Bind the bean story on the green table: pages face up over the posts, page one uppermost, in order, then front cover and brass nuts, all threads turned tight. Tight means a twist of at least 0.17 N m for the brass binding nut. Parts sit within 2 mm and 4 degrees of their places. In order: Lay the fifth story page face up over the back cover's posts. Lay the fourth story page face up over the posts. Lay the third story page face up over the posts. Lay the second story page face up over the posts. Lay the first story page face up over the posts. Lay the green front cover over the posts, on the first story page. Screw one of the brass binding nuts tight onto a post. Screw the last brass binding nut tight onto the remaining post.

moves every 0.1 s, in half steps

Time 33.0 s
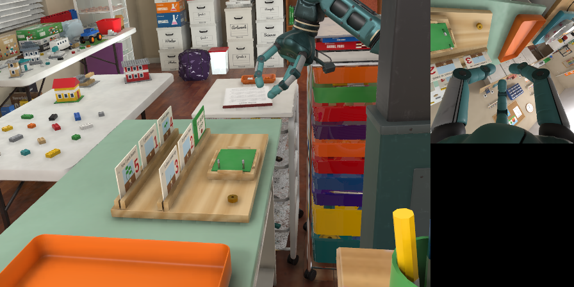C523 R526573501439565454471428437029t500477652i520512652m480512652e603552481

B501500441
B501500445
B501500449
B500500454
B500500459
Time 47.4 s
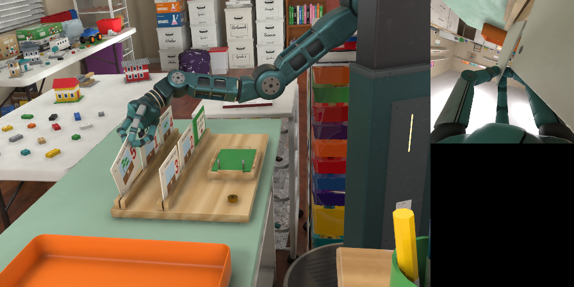C523 R438605517480529406595483475003t500487653i507504651m492505653e532589570

R500488493479500504500
R500490493483500504500
hold
R500498500
hold
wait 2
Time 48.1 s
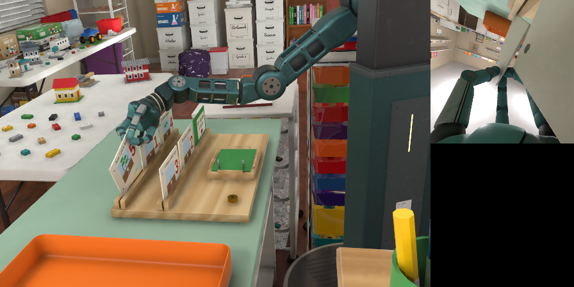C523 R438603516480520404596483476003t500487653i507504651m492505653e533590571

R497474499t500504499i497498499m504498498
R496446500499500498500t500508497i492496496m509495495
R503420505496502491500t500512494i487492492m515492491
R516414511494502483500t500513493i485491490m516491489
R531424515489502476500t500513493m516491489
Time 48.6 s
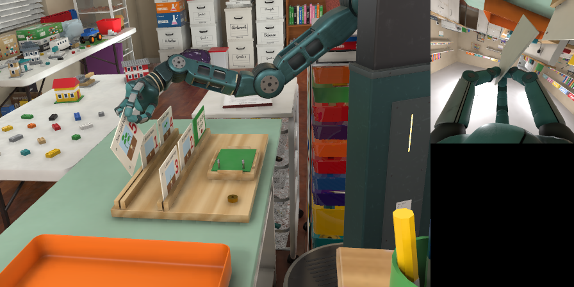C523 R440586517480518404594474476000t500489652i506503651m494504652e531588571

R544444520485502469500
R550468522486502466500
R556480524486502466500
R558492524486502466500
R561500525486502466500
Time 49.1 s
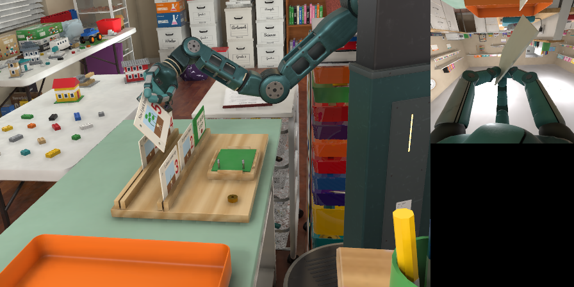C523 R454580523481512403580445478000t500489652i506503651m494504652e536594575

R562510527487504465500
R562516527487504465500
R564520525487504465500
R564524525488506467500
R563530528490508466500
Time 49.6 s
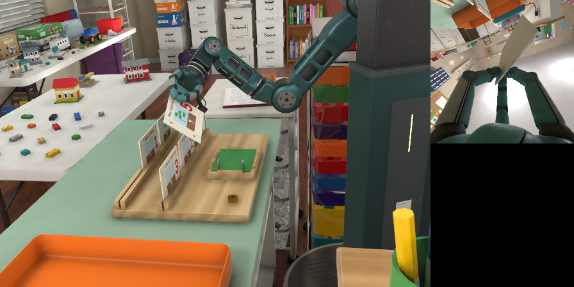C523 R470584530477508403558421480000t500489652i506503651m494504652e546603579

R563534528490508466500
R562538529488508467500
R562542529488508467500
R559544529488510467500
R557550530491512468500
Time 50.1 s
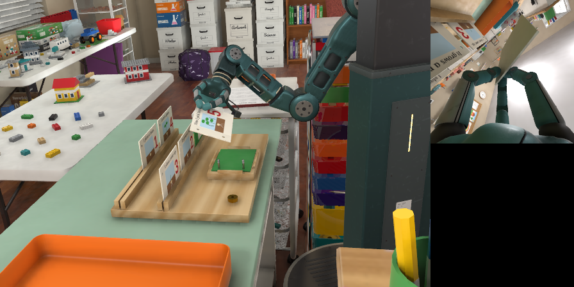C523 R486595538470506405529405485000t500489652i506503651m494504652e560612581

R554556529491512468500
R551562531489512469500
R543568534489512469500
R535572532491512470500
R522564526493510478500
